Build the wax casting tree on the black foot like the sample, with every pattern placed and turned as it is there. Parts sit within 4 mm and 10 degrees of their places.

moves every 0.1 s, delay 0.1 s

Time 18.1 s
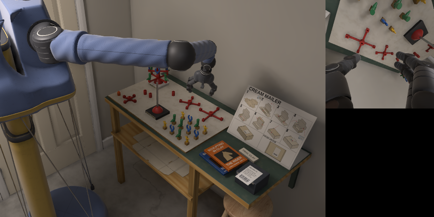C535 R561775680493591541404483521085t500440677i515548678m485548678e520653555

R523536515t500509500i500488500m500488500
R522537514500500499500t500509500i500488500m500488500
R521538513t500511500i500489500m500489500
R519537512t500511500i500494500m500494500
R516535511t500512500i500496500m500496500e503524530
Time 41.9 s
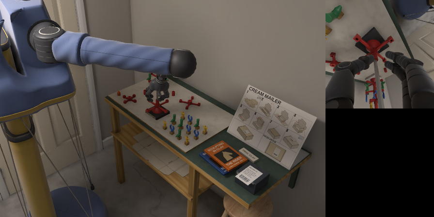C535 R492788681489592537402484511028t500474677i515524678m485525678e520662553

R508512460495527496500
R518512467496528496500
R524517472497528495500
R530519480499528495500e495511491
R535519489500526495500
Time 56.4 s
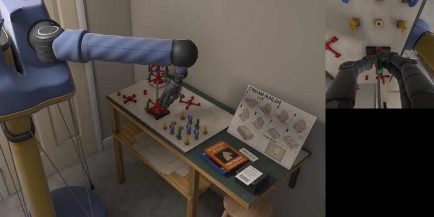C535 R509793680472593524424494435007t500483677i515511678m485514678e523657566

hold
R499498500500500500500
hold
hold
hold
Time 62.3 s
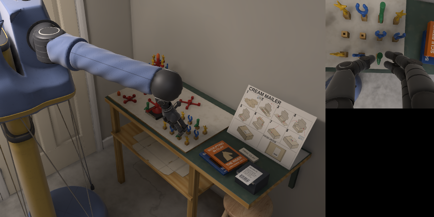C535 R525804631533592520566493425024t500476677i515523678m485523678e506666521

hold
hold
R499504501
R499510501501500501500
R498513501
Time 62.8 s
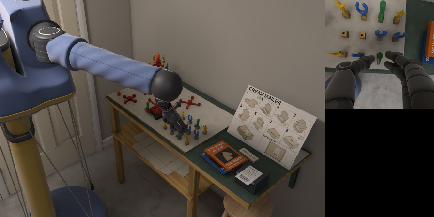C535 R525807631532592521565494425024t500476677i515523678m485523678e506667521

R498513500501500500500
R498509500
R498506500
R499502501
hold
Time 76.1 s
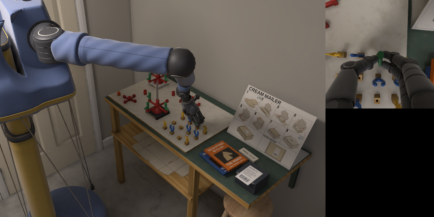C535 R552804655532592521563496423007t500485677i515515678m485515678e519659549

R489469516504525511500
R486471522504531512500
R485476523503534513500
R484482523503535513500e508498528
R485485522502537513500e508500530
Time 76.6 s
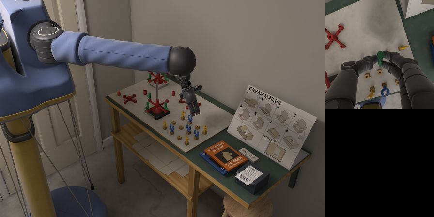C535 R546791663523596515519510402007t500485677i515515678m485515678e521657557

R484488522501537513500e507503531
R484490521500538512500
R484492521499538511500
R485492522498539511500e506502533
R485494522497539510500e505498536
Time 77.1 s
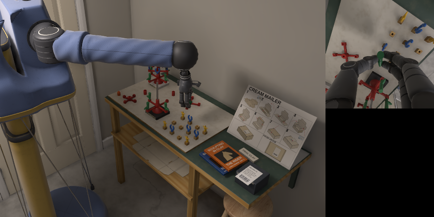C535 R538786674508600506451509413007t500485677i515515678m485515678e524659572

R486494522495539509500
R484496521494538508500
R484497521493538508500e502497539
R485496521492538507500
R485496522491539506500
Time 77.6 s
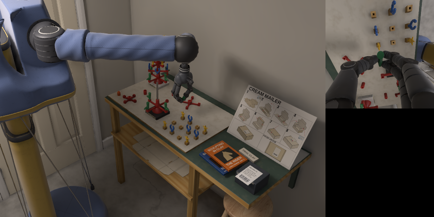C535 R530784686491600495405490472007t500485677i515515678m485515678e525658591

R483500521490538505500e498490543
R483500523489538504500e497479549
R484498525488537504500e495487548
R481502525487536504500e495501544
R481505526487534503500e492505546
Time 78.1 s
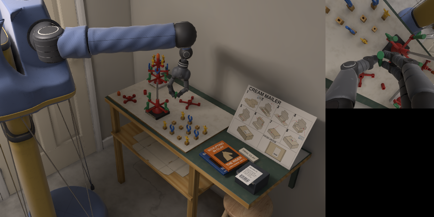C535 R521785697477596487410484540007t500485677i515515678m485515678e523654613

R480507527487532501500e491505546
R479515527488526501500e489512547
R480521525491519501500e489520540
R487516517495511500500
R494508506
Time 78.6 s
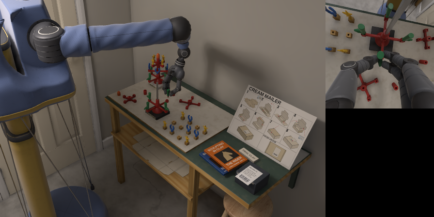C535 R513792709468593481433492574007t500485677i515515678m485515678e519659633

hold
R499499499
hold
hold
Rt500511495i500488495
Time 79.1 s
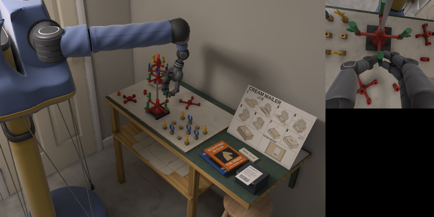C535 R513793710468593481434493575007t500485677i515515678m485515678e519660633

hold
R499500500498501499500
R499501500495503498500
R498502501493504498500
R498502501e494500520
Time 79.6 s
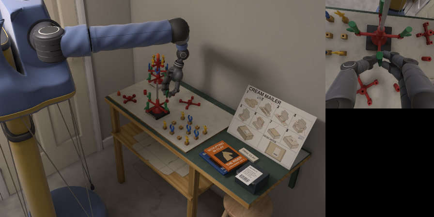C535 R513794710469592477437498578007t500485677i515514678m485514677e517661637

R499503501497501499500e494497517
R499503500e495496513
R498505499e498500510
R499503499
R499506500
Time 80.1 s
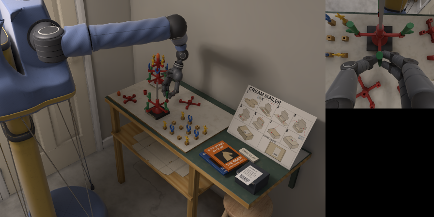C535 R513796710470592475438501578007t500485677i515514678m485514677e516659642

R499506500
R498504500
R498502500
hold
hold
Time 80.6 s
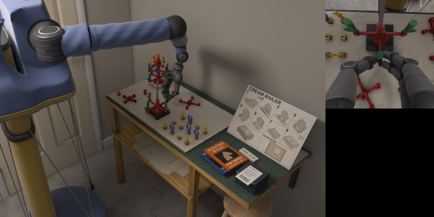C535 R513799710470592475438501578007t500485677i515514678m485514677e515660642

hold
Rt500506498i500495498m500497499
Rt500500499i500499500m500499500
Rt500499500i500501500m500502500
Rt500498500i500503500m500503500
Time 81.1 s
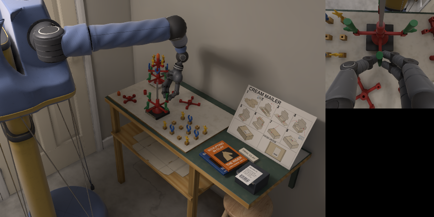C535 R513799710470592475438501578009t500483677i515515678m485515678e515660642

Rt500497500i500504500m500504500
Rt500491500i500508500m500508500
Rt500487500i500513500m500512500
hold
Ri500507500
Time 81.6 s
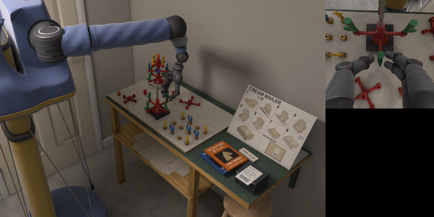C535 R513799710470592475438501578033t500471677i515527678m485527678e515660642

hold
hold
hold
R499493501
R499483501
R506477503501502497500
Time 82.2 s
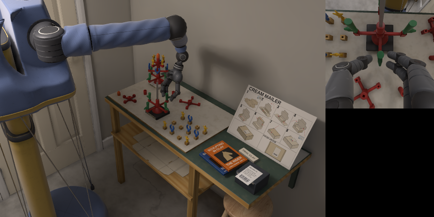C535 R513795710470592475438501578038t500469677i515529678m485529678e516659641

R518478506503505492500
R529485509506509486500
R535494511509513480500e508492475
R535504511513517476500e510499466
R534508511516518474500e510505464
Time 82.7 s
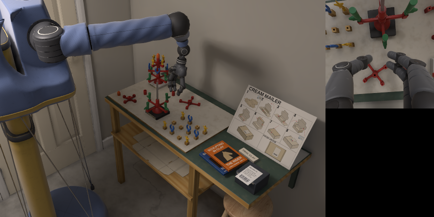C535 R530792715497600493457505590038t500469677i515529678m485529678e519653630

R532511510518519474500e510511463
R531513511519519475500e508517469
R528523510519517479500
R526532509517513482500
R520529505512509487500e501530490
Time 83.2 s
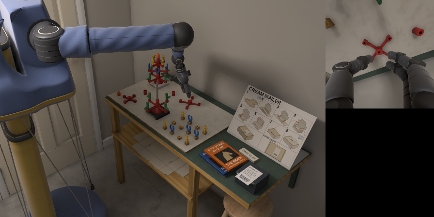C535 R547803721534592517483488598038t500469677i515530678m485529678e523662616

R509518502e500517497
R501506501503501498500
hold
hold
hold
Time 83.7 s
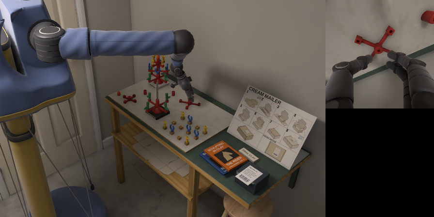C535 R548806721537591520485484598038t500469677i515530678m485529678e523666615

hold
R499505500
R498510500500500499500
R498513499
R498513500
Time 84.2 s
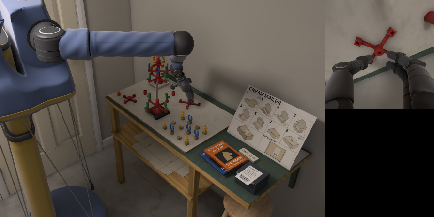C535 R548810721538590520485484598038t500469677i515530678m485529678e522669615

R498510500
R498506500
hold
R499500500
hold
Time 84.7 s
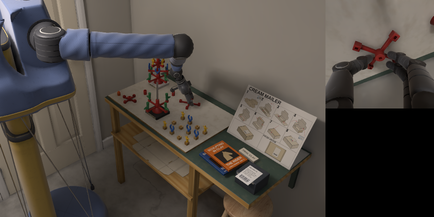C535 R548814721538590520485484598038t500469677i515530678m485529678e522672615

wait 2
Rt500509499i500490500
hold
Rt500507500i500491500
Rt500503500i500495500
Rt500503500i500493499
Rt500505500i500491499
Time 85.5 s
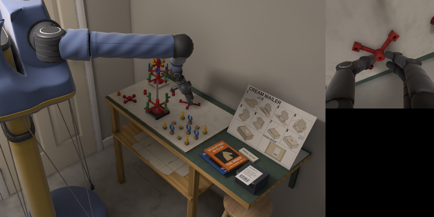C535 R548814721538590520485484598026t500476677i515521679m485529678e522672615

Rt500506500i500489498
Rt500507499i500488497
Rt500508497i500487495
Rt500509496i500489495
hold
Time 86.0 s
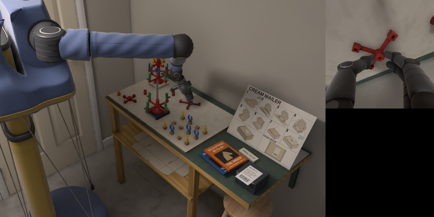C535 R548814721538590520485484598024t500477677i515520679m485529678e522672615

hold
R497487499e500492502
R494474498
R485458494
R474449488499500500500e504469485
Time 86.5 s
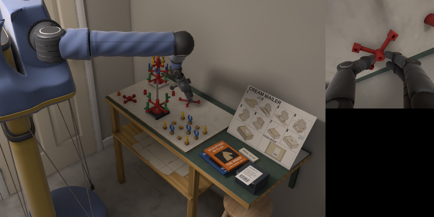C535 R546805720538590521485484598024t500478677i515520679m485529678e523665613

R466444484499499500500e503464483
R463446483499497500500e502465481
R461448482499495501500e501466477
R459451481499493501500e500468476
R458453480499492501500e499470476
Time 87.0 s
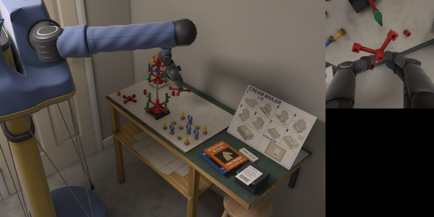C535 R525776709536590523477484596024t500478677i515520679m485529678e524647602

R457454479499491501500e498471475
R455455479499491501500e497472477
R453457478500491500500e496474477
R451466477500493500500e496478483
R453478478499495501500e497485490
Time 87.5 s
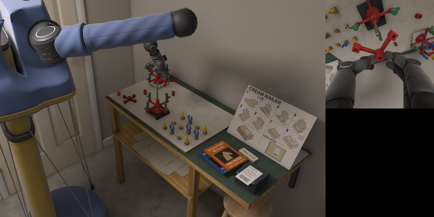C535 R504757699533590529464484592024t500478677i515520679m485529678e522632591

R468490486
R487499496
R497503500
hold
hold
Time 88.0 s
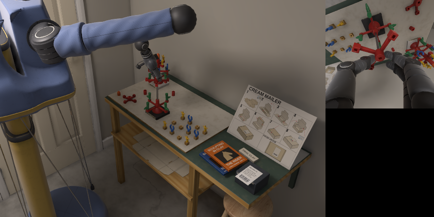C535 R497756695531591528462485591024t500478677i515520679m485529678e522630591

hold
hold
hold
hold
hold
R498500501501501500500
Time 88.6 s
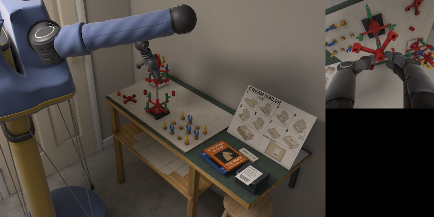C535 R497756695531591528462485591024t500478677i515520679m485529678e522630591

R498502501
R498502500501501500500
R498502500501501500500
R498503500
R498504501
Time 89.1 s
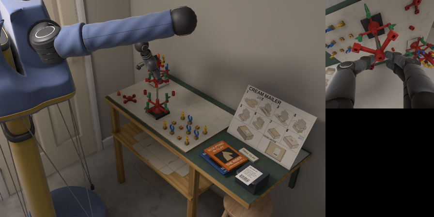C535 R496758695532590529464483592024t500478677i515520679m485529678e522632590

R498504501
R498504501
R498502500
hold
hold
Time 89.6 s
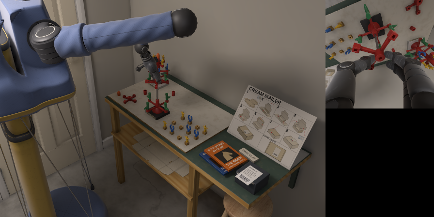C535 R496760695532590529464483592024t500478677i515520679m485529678e523634591

hold
R498504501
R498511501
R498521500e503518499
R498528500e503521502
R498538500e504531501
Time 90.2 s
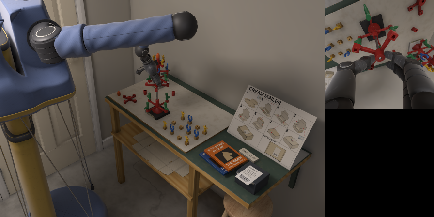C535 R496770695532590529464483592024t500478677i515520679m485529678e524640592

R498543501e504538500
R498543500e503538498
R498537500e501530498
R498523500
R498511500
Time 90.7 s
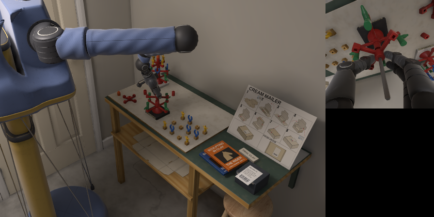C535 R496788695531590529464483592024t500478677i515520678m485529678e525655595

R499502500
R498500500
hold
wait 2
Rt500501500i500499500
Rt500499500i500499500
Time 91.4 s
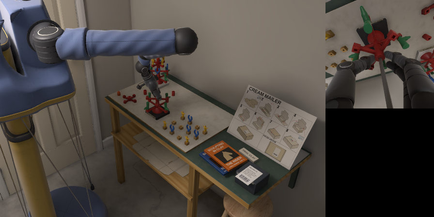C535 R496789695532590529464483592024t500478677i515520678m485529678e525656594

R499500500t500499500i500501500m500502500
Rt500498500i500502500m500503500
Rt500497500i500503500m500503500
Rm500501500
Rm500497500
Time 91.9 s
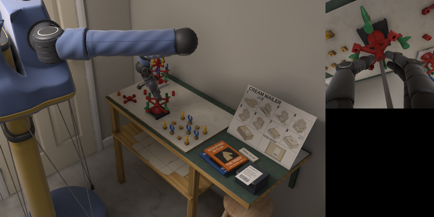C535 R497789695531590529464483592031t500474677i515524679m485532678e525656594

R498498501t500498499i500504499m500495500
Ri500503499
Rt500498500
hold
hold
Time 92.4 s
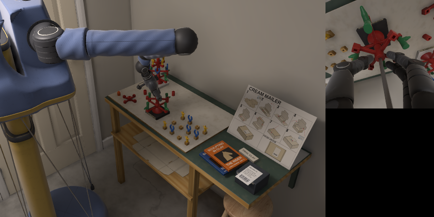C535 R496789695531590529464483592033t500471677i515527678m485527678e525656594

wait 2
R497494499
R494486496
R497481500
R504480509499499500500
R515487523497496501500e499486510
R525498536494493502500e499493523
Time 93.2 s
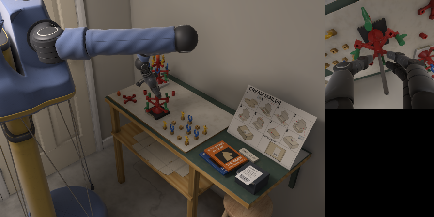C535 R498782698530591529462484591033t500471677i515527678m485527678e525650596

R532506544492490502500e498497531
R533509545491487502500e497500534
R531510543491486503500e496504536
R529511543491485504500e494505542
R528514544491484504500e492507545
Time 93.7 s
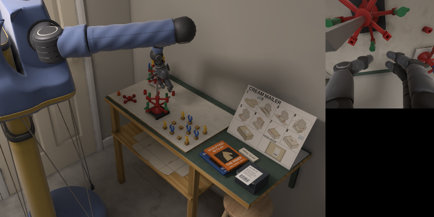C535 R514786719521596520445495583033t500471677i515527678m485527678e523650615

R527516544492484504500e489510552
R523520544493485504500
R519524545494487504500
R508528539495489503500
R492531528496492502500
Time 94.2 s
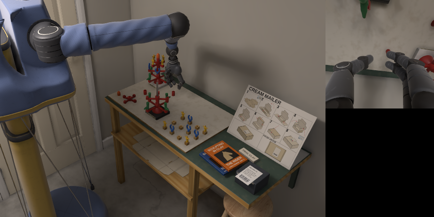C535 R526797741508599510425500566033t500471677i515527678m485527678e515658642

R484527515498495500500
R486515505
R494503500
hold
hold
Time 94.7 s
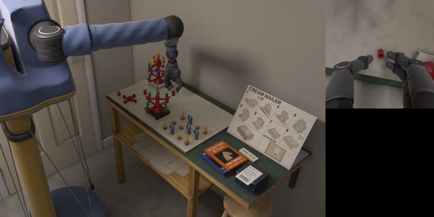C535 R522807747507599508421501562033t500471677i515527678m485527678e512663649

hold
R498499501
hold
R498501500t500501500
R499506499e498506505
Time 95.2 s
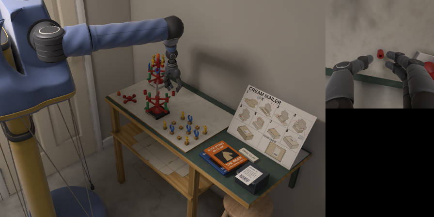C535 R522807747507599508421501562033t500471677i515527678m485527678e512663649

R499511499e497508506
R499513500
R499511500
R499508500
R498503501500501499500
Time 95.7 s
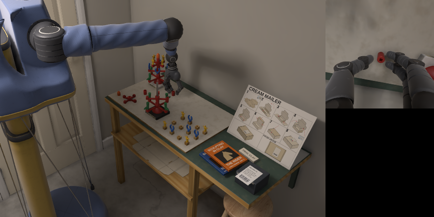C535 R522813747507599508421501562032t500472677i515527678m485527678e512667650

R498501500
hold
hold
hold
Rt500509500i500492500m500493500
Rt500512500i500488500m500489500
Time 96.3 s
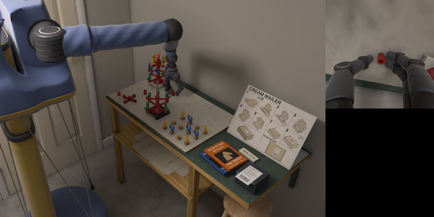C535 R522814747508599507422501562029t500474677i515526678m485526678e511667650

Rt500512500i500488500m500489500
Rt500505500i500495500m500496500
hold
Rt500506497i500496498m500497499
Rt500511495i500492496m500492497
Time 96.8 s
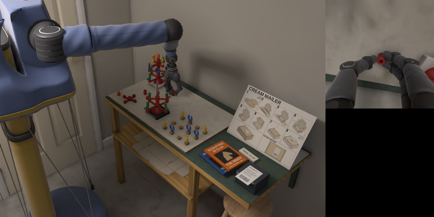C535 R522814747508599507422501562011t500484677i515517678m485518678e511667650

Rt500514494i500489496m500489496
R498493499i500489496
R496483496
R493470489500499500500
R488457477500498500500
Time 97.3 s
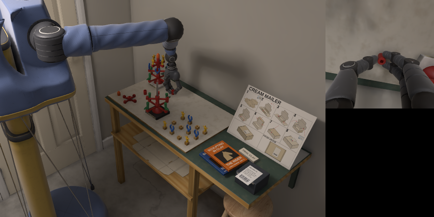C535 R520806743508599508421501562009t500485676i515516678m485517678e513663647

R484450468500497500500
R482448464499497500500e511458466
R481449462499497501500e509460465
R480450463499496501500e507461464
R479451461499495501500
